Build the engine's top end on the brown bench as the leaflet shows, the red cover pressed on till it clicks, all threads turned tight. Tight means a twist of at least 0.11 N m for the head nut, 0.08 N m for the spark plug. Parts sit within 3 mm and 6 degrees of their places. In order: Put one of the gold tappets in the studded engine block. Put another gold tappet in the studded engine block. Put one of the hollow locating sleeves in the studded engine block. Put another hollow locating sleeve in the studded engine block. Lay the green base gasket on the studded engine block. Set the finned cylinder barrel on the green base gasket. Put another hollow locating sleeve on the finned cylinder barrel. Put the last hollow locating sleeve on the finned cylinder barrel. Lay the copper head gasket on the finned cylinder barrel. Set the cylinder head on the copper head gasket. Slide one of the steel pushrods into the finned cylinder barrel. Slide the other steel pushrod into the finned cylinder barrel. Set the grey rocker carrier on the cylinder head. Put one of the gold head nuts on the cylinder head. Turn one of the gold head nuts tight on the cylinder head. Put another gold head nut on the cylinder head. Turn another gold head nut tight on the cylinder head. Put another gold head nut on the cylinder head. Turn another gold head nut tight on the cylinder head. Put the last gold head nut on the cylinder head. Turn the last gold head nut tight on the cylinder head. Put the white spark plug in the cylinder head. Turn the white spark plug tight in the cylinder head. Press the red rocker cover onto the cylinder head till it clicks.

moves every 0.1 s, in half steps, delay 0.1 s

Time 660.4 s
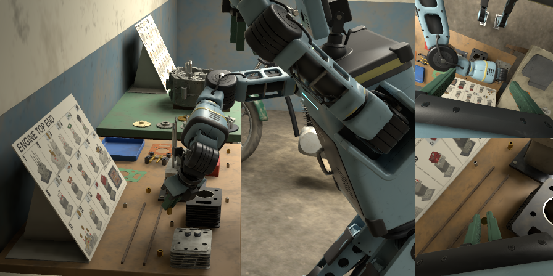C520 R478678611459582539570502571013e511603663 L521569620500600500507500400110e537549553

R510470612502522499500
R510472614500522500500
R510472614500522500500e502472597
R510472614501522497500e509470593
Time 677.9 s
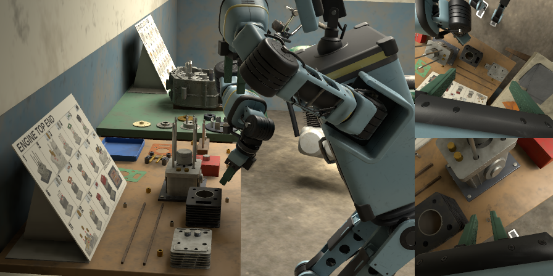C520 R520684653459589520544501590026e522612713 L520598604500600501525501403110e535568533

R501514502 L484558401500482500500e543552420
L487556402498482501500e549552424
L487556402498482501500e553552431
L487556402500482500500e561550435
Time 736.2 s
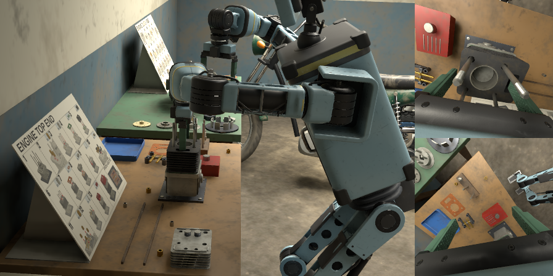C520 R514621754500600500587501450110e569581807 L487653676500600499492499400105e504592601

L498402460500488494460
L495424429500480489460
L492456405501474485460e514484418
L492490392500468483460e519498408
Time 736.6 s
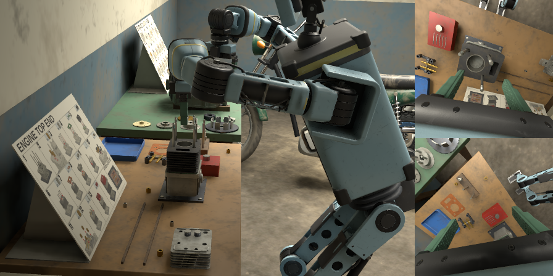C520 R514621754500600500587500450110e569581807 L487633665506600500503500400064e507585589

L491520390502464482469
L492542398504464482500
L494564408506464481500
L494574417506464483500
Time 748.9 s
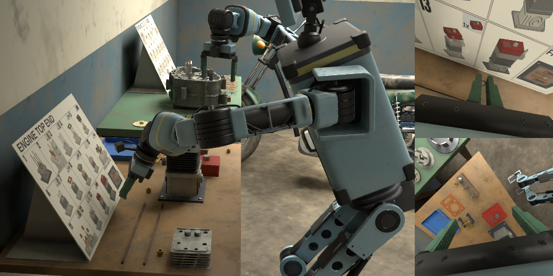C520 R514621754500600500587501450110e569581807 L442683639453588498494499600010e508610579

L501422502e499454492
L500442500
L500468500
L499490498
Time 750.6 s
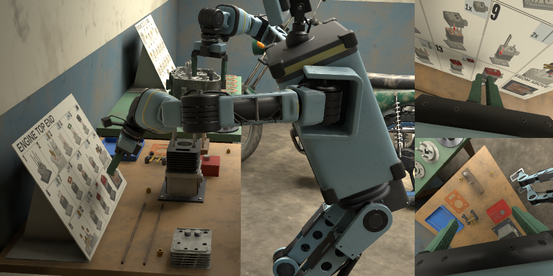C520 R505621755499600500587501450110e560581807 L432670639453588498494500600010e498603578

hold
L522472513500496500500
L540444528500492500500
L552424536500488500500
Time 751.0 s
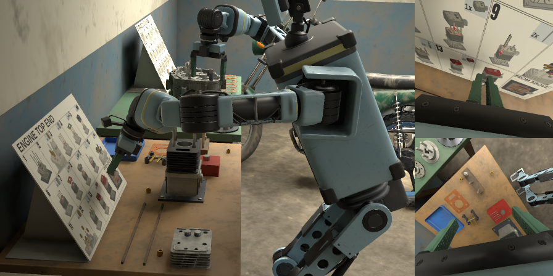C520 R504621755500600500587501450110e559581807 L435666641453588497492499600010e498600578

L560420542500486500500
L563416543500486500500
L565416542499488498500e498446529
L568418545499488498500
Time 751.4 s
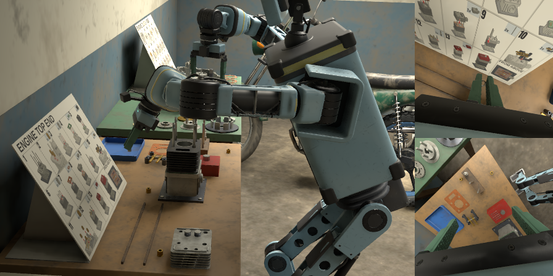C520 R504621755500600500587501450110e559581807 L448648650453588493482499598010e498589582

L571424548499486498500
L577438552500484500500
L583452557500484500500
L589472561500486500500
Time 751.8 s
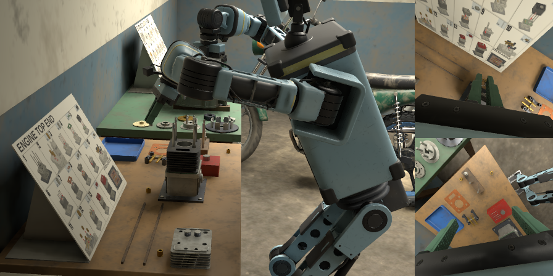C520 R504621755500600500587501450110e559581807 L464633661454588488472499596010e497581593

L592488564500486500500e505462577
L592506564499486498500e511460586
L590514563499486498500e515464586
L575518551500490500500e520466576
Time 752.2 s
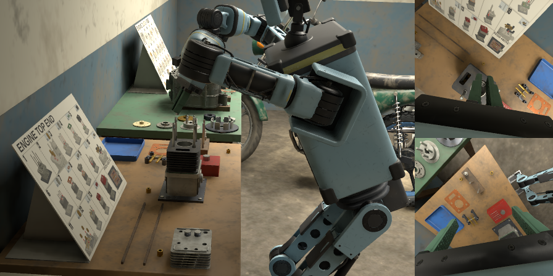C520 R504621755500600500587501450110e559580807 L485631675456588482461499592010e499573611

L555512539500492500500
L531508520
L509502507
L500500500
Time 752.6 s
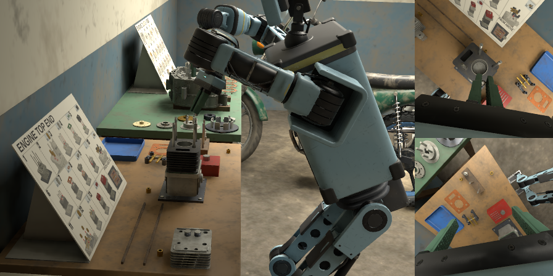C520 R504621755500600500587501450110e559581807 L495633682457588480457500590010e501571619

hold
L500500500
L500504500502500499500
L498508501
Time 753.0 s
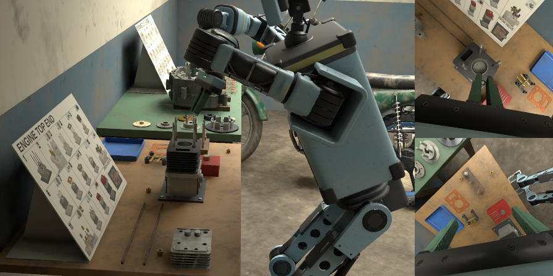C520 R504621755499600500587501450110e559581807 L495633682458588480457499590010e501571619

L498510501
L500510500
L500510500
L500510500
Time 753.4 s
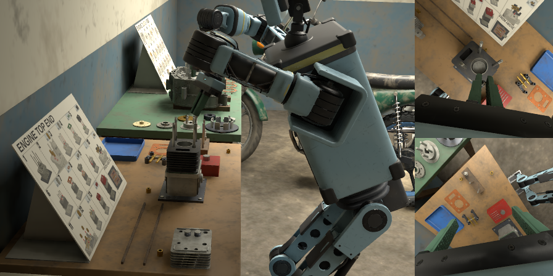C520 R504621755500600500587501450110e559581807 L494636682458589481457499590010e500572619

hold
L500502500
hold
hold
L500532500
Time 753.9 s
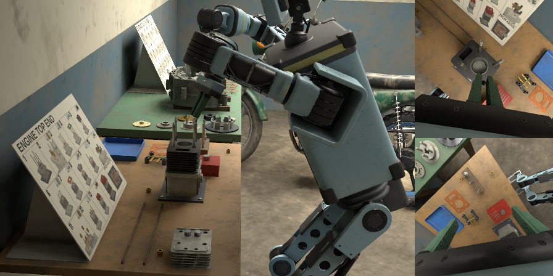C520 R504621755500600500587501450110e559581807 L494637682458589481457499590010e500572619

L499564498
L499576498
L499572498
L500554500
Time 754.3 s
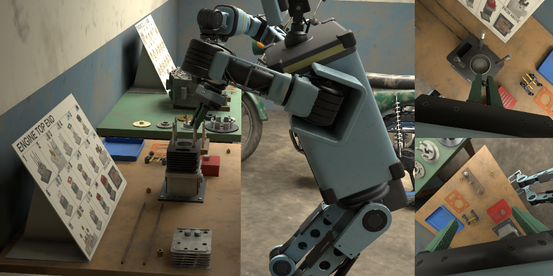C520 R504621755500600500587501450110e559581807 L495650682458589481457499590010e498581621

L499532498
L500514500
hold
hold
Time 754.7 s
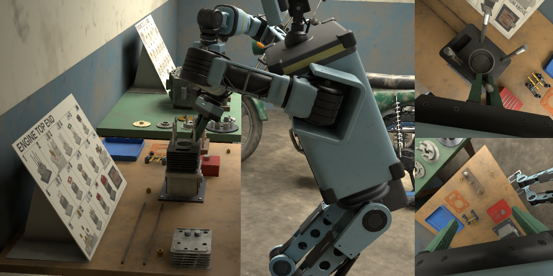C520 R504621755499600500587501450110e559581807 L495656682458589481457499590010e498583622

hold
L499504498
L499506498499500498514
hold
hold
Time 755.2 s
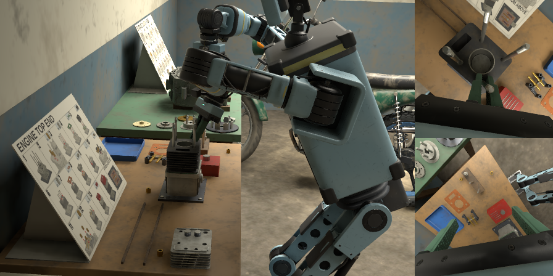C520 R504621755500600500587501450110e559581807 L495657682459589481457499590020e498584622

hold
hold
hold
R489518504500522500500 L500462500
R475538507500548500500 L500420500e512448491
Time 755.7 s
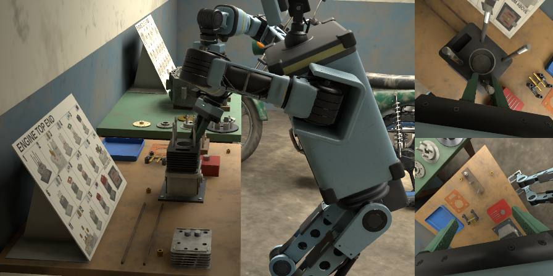C520 R504621755499600500586501448110e559581807 L495656682459589481457500590024e498582621

R464554511500566500500 L500396500e515436484
R458564514500580500500 L500388496
R454568513500586500500 L500392477501500497500
R452568514501586502500e476508492 L498404449504498494500e518438434
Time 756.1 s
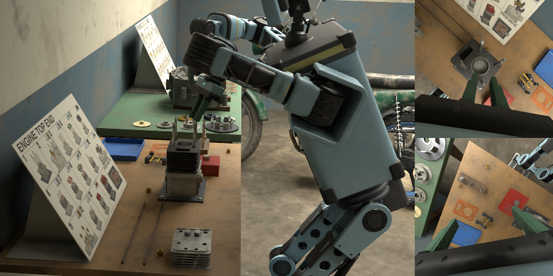C520 R496634757500600501546500411110e554584806 L494633681459589481457499590024e501569616

R454570513501588502500e475506490 L499438417505496490500e517448402
R454568513499588503500e472510489 L501472395507496485500e510480379
R454568513499586503500 L500494385507496485500
R454568513501588502500 L498500381507496485500
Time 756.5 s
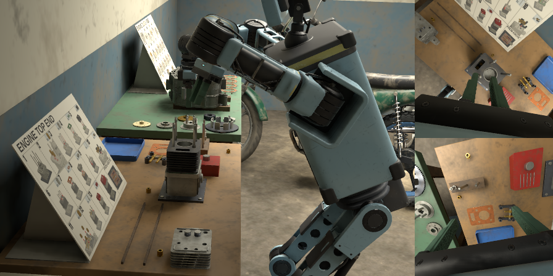C520 R485650761500600501481501402110e548586803 L494621662467593485455499589024e504563590

R454568513500588500500 L500504380506494483500
R454568515500588500500e463516480 L501504382508494482500
R454568515501586502500e462514478 L499504383509496484500
R454568513501586502500e464520479 L499504383507496485500
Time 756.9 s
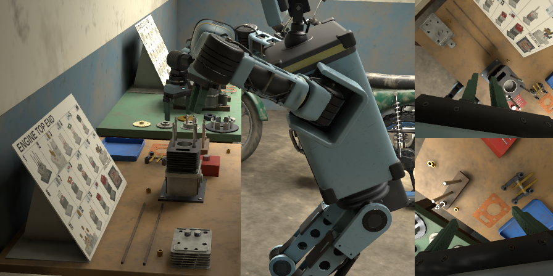C520 R475665764501600501424501435110e539590799 L495621635479597490451499587024e513571561

R456568514501586502500e461526476 L501502382507494485500e570540395
R458564514501582502500e463526475 L501500382507494485500e577540403
R465548509499564503500e471522479 L499500383509496484500e581542414
R477536507499544503500e479518484 L500504387509496484500e579544430
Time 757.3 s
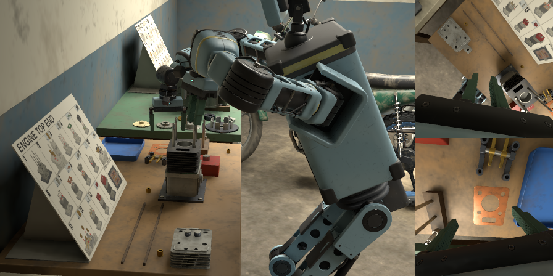C520 R466680766500600501400500492110e531596793 L495622609490599496448499585024e530581539

R487518505501524502500 L500502404506496487500e563534451
L501500427503496490500
L501500461502498495500
L500500487
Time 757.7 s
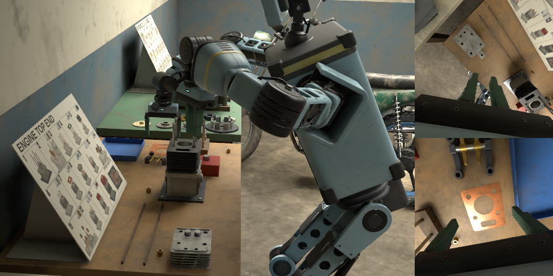C520 R464683767500600501400500508110e530597792 L495622590499600500446499584024e541587531

R500500500
hold
hold
hold
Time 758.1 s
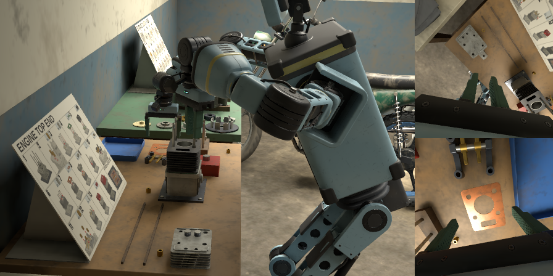C520 R464683767500600501400500508110e530597792 L495622590499600501446499584024e541587531

R499530498
R497562499
R498570501499502498500
R498558501
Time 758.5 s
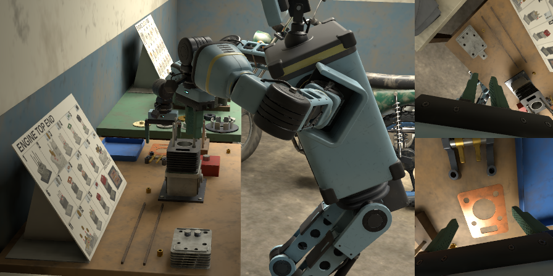C520 R463694767500600501400500508110e527602790 L495622590499600500446499584024e541587531

R500534500498500501500
hold
R500504500
hold
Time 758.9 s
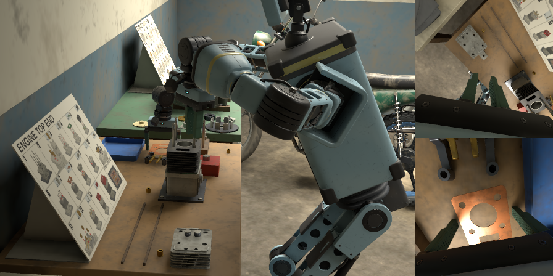C520 R463698767500600500400500508110e527605790 L495622590499600500446499584024e541587531

hold
R500504500500500500470
hold
R502504499
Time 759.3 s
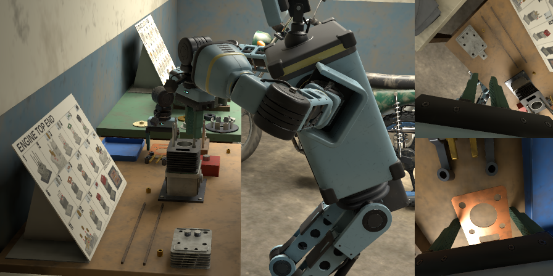C520 R463698767500600501400500508099e527605789 L495622590499600500446499584024e541587531

hold
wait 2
R504470494500492500500
R504434483500480500500e511462511
R507414461500456500500e509450507
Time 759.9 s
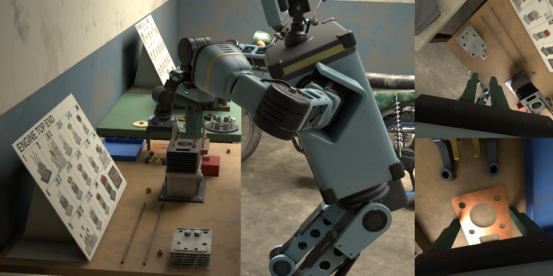C520 R464693766500600501400500504099e528601791 L495622590499600500446499584024e541587531

R516414441502430499500e505454502
R519412431500418500500e501456497
R518412429499414498500e497460493
R518412427499412498500e493460488
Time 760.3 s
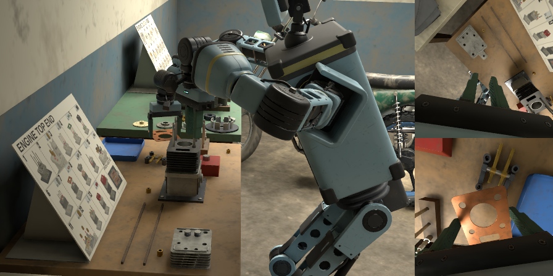C520 R467674753499600501412500452099e529591791 L495622590499600500446499584024e541587531

R520414427499412498500e490462485
R517412425500414500500e491462482
R517416425500414500500e487464477
R518424423500414500500e483468472
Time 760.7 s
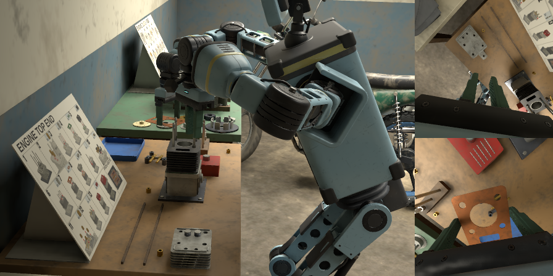C520 R471655737499600500461500408099e527583787 L495622590499600500446499584024e541586531

R519430420500414500500e479470465
R522438415500414500500e477470462
R522446411500414500500e472474453
R524458405502414499500e467480446
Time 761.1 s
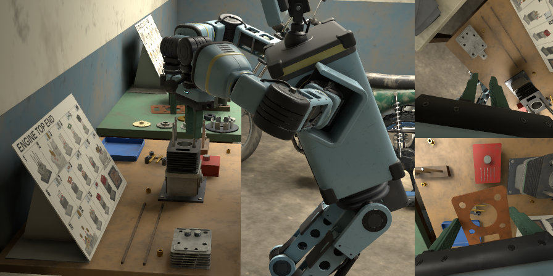C520 R475640718499600500527500404099e521576778 L495622590499600500446499584024e541587531

R524468399499414498500e464484437
R527476394499414498500
R528484393500414500500
R528486391500414500500
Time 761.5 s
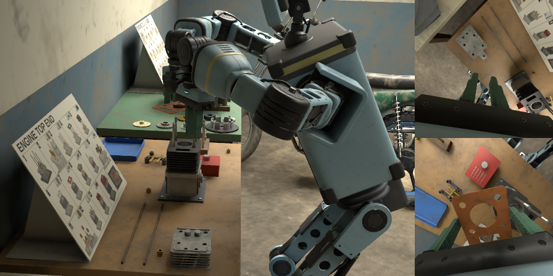C520 R481633695500600500581500441099e513574763 L495622590499600500446499584024e541587531

R524492399500420500500e471496423
R520510427498442501500
R512526457498466501500
R504522482
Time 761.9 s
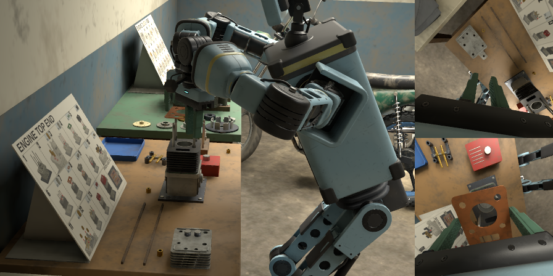C520 R486634676500600500599500489099e508575750 L495622589499600500446499584024e541587531

R499506496500496500500
hold
hold
R500504500
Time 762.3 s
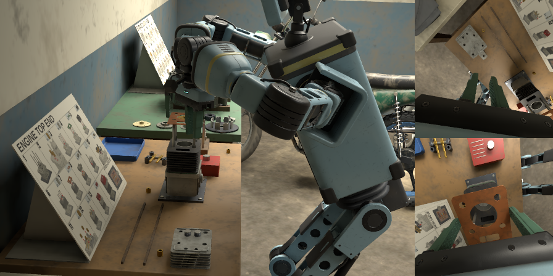C520 R487636675500600500600500493099e508576749 L495622590499600500446499584024e541587531

R500512500500502500500
R500534500
R500558500
R500568500e491532499
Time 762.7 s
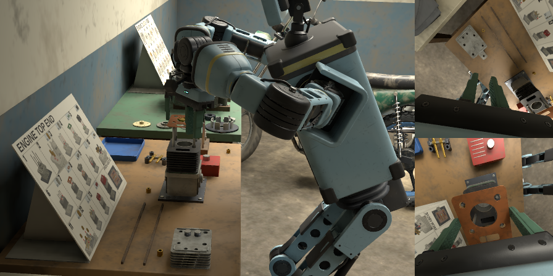C520 R487641675500600500600500492099e507580749 L495622590499600500446499584024e541587531

R500564500e493530498
R500548500e495520498
R499528498
R500512500
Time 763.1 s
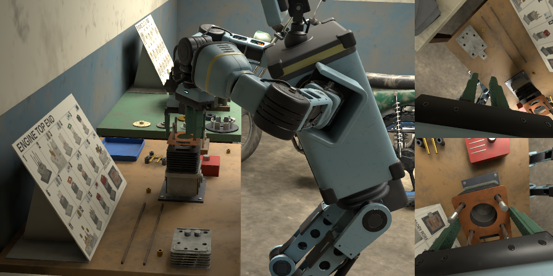C520 R487654675500600500600500492099e505585748 L495622590499600500446499584024e541587531

R500502500
hold
hold
R500506500
R500512500
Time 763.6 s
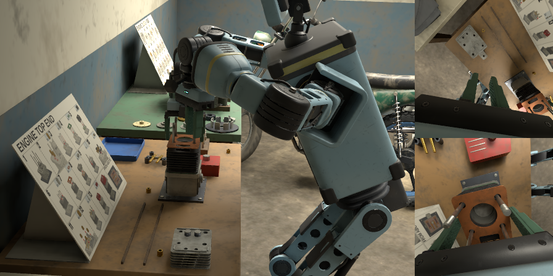C520 R487655675500600500600500492099e505585749 L495622590499600500446499584024e541587531

R500508500500498500500
hold
hold
R500506500
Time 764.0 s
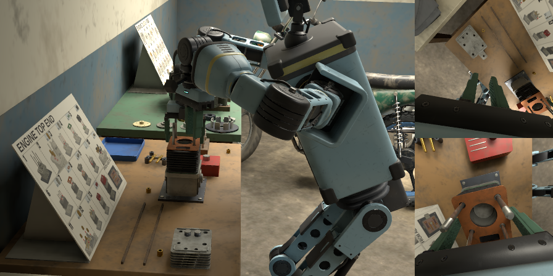C520 R486656675500600500600500493099e505586748 L495622590499600500446499584024e541587531

R500510500
R500508500
hold
hold
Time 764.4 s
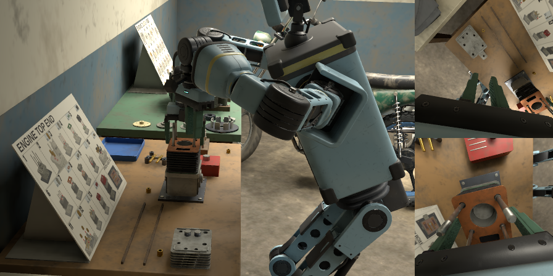C520 R487658675500600500600500493099e505587749 L495622590499600500446499584024e541587531

R500500500500500500511
hold
hold
hold
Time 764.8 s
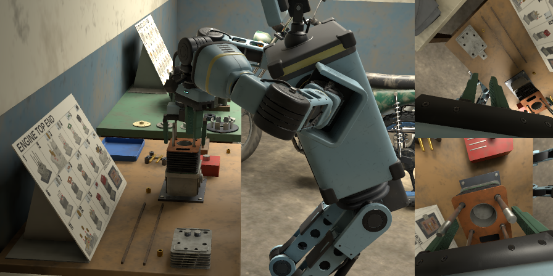C520 R487658675500600500600500493110e505587749 L495622590499600500446499584024e541587531

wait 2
R500464500 L500522494500526500540
R501426502 L501546485500552500540
R503404507500502500500e515448511 L502564476500572500540
R505402519500504500500e520444520 L503576473498586501540
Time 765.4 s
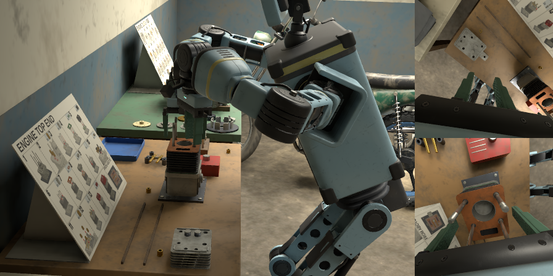C520 R487647675500600500600500493110e507580750 L495629588500600501470499595054e544591529

R510416550500510500500 L502582471498594501540
R517440581499516498500 L500582472500594500534
R523464600499518498500 L501580474500594500500
R525478606500520500500e552492594 L503580473500594500500
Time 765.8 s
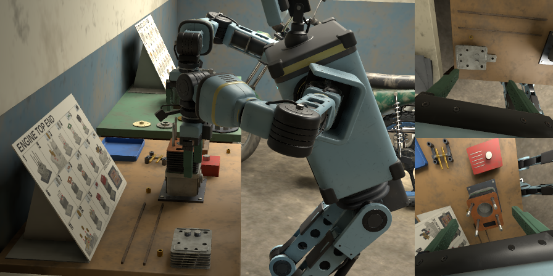C520 R489630688500600499599500484110e514574765 L495647581500600500539500592110e549597526

R525486608502522499500e558498592 L502580471498594501500
R525486608502522499500e563506589 L500580470498594501500
R525488608502522499500e570506585 L500580472500594500500
R526486610502522499500 L501576474500590500500
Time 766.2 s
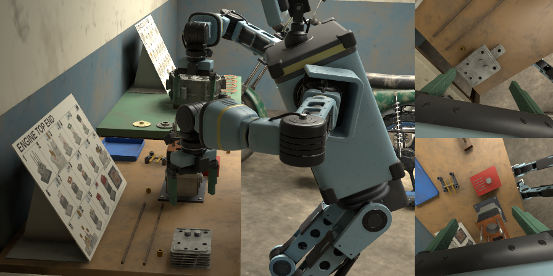C520 R495627712499600499595500468110e529574786 L496665575500600499590500543110e553602525

R525486608499520498500 L502562478501572502500
R525486608499520498500 L501544485500552500500
R525486608502520499500 L500522494500528500500
R523488607502520499500e583522550 L499506498
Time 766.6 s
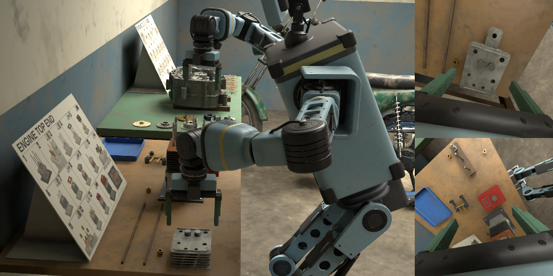C520 R500623737500600499588500453110e547580801 L496677571500600500600500495110e554603524

R520490589502518499500
R516490565502514499500
R506494534 L500500500
R500500511
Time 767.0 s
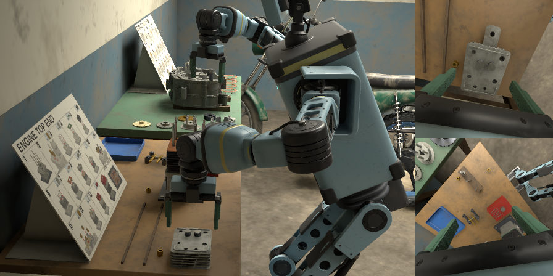C520 R504621754500600500582500443110e558584807 L496677571500600500600500494110e555603524

hold
R500500500
L500504500
L500526500
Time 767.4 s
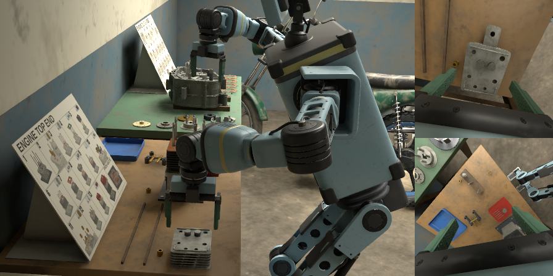C520 R504621755500600500582500443110e558584807 L496677571500600500600500494110e555603524

L499548498e486500503
L499558498e483504506
L500554500
L502554499
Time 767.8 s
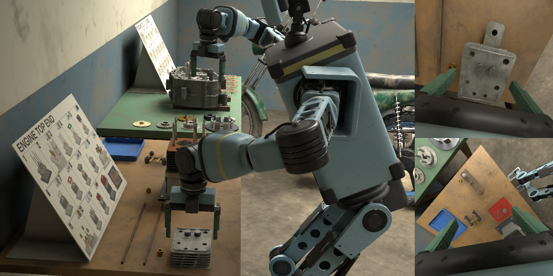C520 R504621755500600500582500443110e558583807 L496687571500600500600500494110e551605525

L500548500
L500528500
L500508500
hold
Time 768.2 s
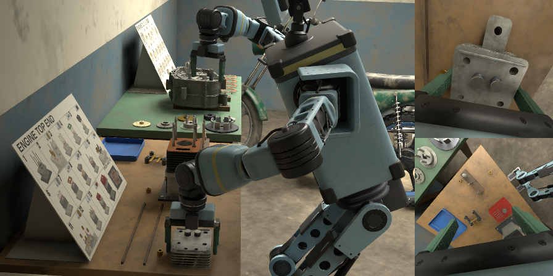C520 R504621755500600500582500443110e558583807 L496696571500600500600500494110e549607526

L500500500500500500470
hold
hold
hold
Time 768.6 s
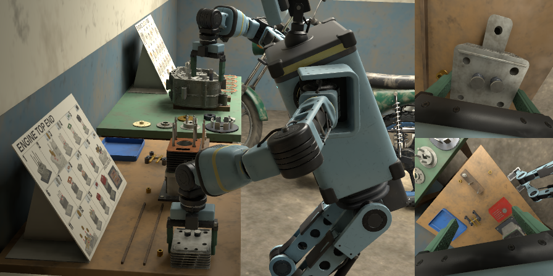C520 R504621755500600500582500443110e558583807 L496696571500600500600500494100e549607526

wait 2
L500466504
L499432515
L494414541
L494408564
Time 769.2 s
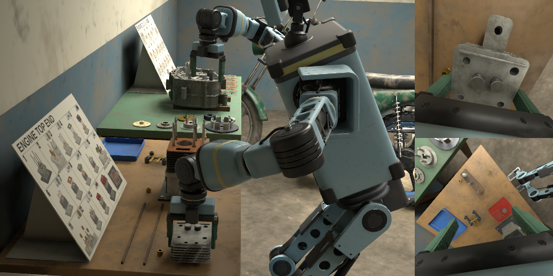C520 R504621754500600500582500443110e558583807 L496687573500600500600500495100e550605526

R501502502 L492408576e459476515
L492412576
L494414575
L495414577501502502500
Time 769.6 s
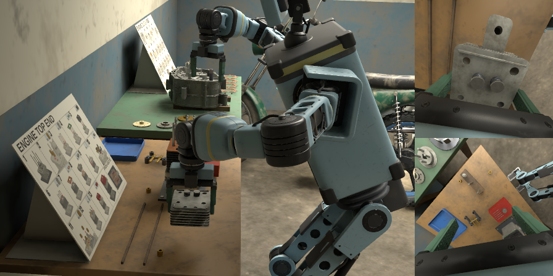C520 R504621755500600500582500443110e558584807 L495669589500600500600500494100e540600530

L495416577
L494418575
L495420577e442458545
L493422579e440456552
